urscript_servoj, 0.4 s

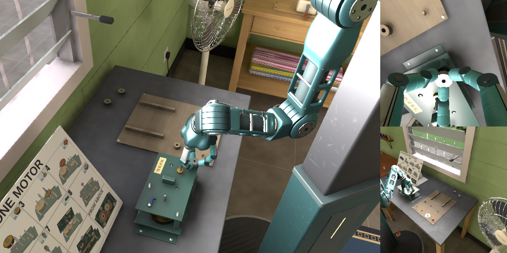R joints -90 -6 119 -43 -110 -102, 152 271 95, 0 1 -100, -100 8 0, 19, tips 0 -18 151, 15 9 151, -16 9 151. Torso joints 751. Base. Camera -434 617 892, 63 -34 -70, -40 -91 9
servoj([-1.5676, -0.0972, 2.0824, -0.7514, -1.9137, -1.7745])
rq_move(222)
set_thumb([0.000, -0.018, 0.151])
set_index([0.015, 0.009, 0.151])
set_middle([-0.016, 0.009, 0.151])
set_torso([0.751])
set_base([0.000, 0.000, 0.0000])

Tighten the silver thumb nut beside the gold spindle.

servoj([-1.5641, -0.0842, 2.0782, -0.7562, -1.9357, -1.7694])
rq_move(210)
set_thumb([0.000, -0.022, 0.151])
set_index([0.017, 0.010, 0.151])
set_middle([-0.019, 0.011, 0.152])
